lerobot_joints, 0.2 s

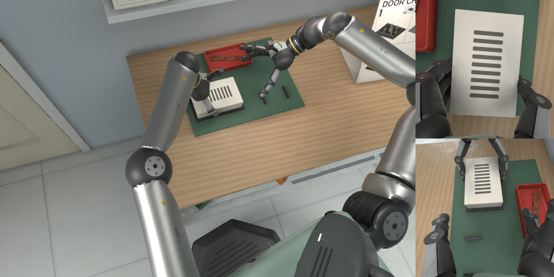R joints 119 61 -118 87 -53 46 143, 602 -285 110, 14 68 -72, 98 -20 0, 126, tips 0 -76 145, 23 102 129, 0 74 147, -23 103 129. L joints 103 -6 -106 47 -64 39 141, 630 -135 40, -8 -42 -90, -98 21 -1, 99, tips 0 60 145, 23 -57 146, 0 -57 146, -23 -57 146. Torso joints 527. Base. Camera 215 187 967, 29 -24 -93, -50 -86 7
{"right_j1.pos": 119.1, "right_j2.pos": 60.6, "right_j3.pos": -118.2, "right_j4.pos": 87.0, "right_j5.pos": -53.3, "right_j6.pos": 46.2, "right_j7.pos": 143.2, "right_grip.pos": 100, "right_thumb_x.pos": 0.0, "right_thumb_y.pos": -75.5, "right_thumb_z.pos": 144.9, "right_index_x.pos": 23.0, "right_index_y.pos": 102.3, "right_index_z.pos": 129.1, "right_middle_x.pos": 0.0, "right_middle_y.pos": 73.9, "right_middle_z.pos": 146.6, "right_ring_x.pos": -23.0, "right_ring_y.pos": 102.8, "right_ring_z.pos": 128.9, "left_j1.pos": 102.7, "left_j2.pos": -6.0, "left_j3.pos": -106.4, "left_j4.pos": 47.1, "left_j5.pos": -64.1, "left_j6.pos": 38.9, "left_j7.pos": 141.0, "left_grip.pos": 78, "left_thumb_x.pos": 0.0, "left_thumb_y.pos": 59.5, "left_thumb_z.pos": 145.1, "left_index_x.pos": 23.0, "left_index_y.pos": -57.1, "left_index_z.pos": 146.4, "left_middle_x.pos": 0.0, "left_middle_y.pos": -57.0, "left_middle_z.pos": 146.4, "left_ring_x.pos": -23.0, "left_ring_y.pos": -56.9, "left_ring_z.pos": 146.3, "t1.pos": 527.0, "forward.pos": 0.0, "left.pos": 0.0, "turn_left.pos": 0.0}

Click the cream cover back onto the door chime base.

{"right_j1.pos": 119.0, "right_j2.pos": 60.6, "right_j3.pos": -118.2, "right_j4.pos": 87.0, "right_j5.pos": -53.3, "right_j6.pos": 46.3, "right_j7.pos": 143.3, "right_grip.pos": 100, "right_thumb_x.pos": 0.0, "right_thumb_y.pos": -75.2, "right_thumb_z.pos": 144.8, "right_index_x.pos": 23.0, "right_index_y.pos": 102.4, "right_index_z.pos": 129.0, "right_middle_x.pos": 0.0, "right_middle_y.pos": 74.3, "right_middle_z.pos": 146.1, "right_ring_x.pos": -23.0, "right_ring_y.pos": 103.1, "right_ring_z.pos": 128.7, "left_j1.pos": 102.3, "left_j2.pos": -6.4, "left_j3.pos": -106.9, "left_j4.pos": 46.0, "left_j5.pos": -64.1, "left_j6.pos": 39.7, "left_j7.pos": 140.5, "left_grip.pos": 67, "left_thumb_x.pos": 0.0, "left_thumb_y.pos": 21.6, "left_thumb_z.pos": 143.2, "left_index_x.pos": 23.0, "left_index_y.pos": -34.0, "left_index_z.pos": 146.4, "left_middle_x.pos": 0.0, "left_middle_y.pos": -32.3, "left_middle_z.pos": 146.4, "left_ring_x.pos": -23.0, "left_ring_y.pos": -32.3, "left_ring_z.pos": 146.3, "t1.pos": 527.0, "forward.pos": 0.0, "left.pos": 0.1, "turn_left.pos": 0.0}
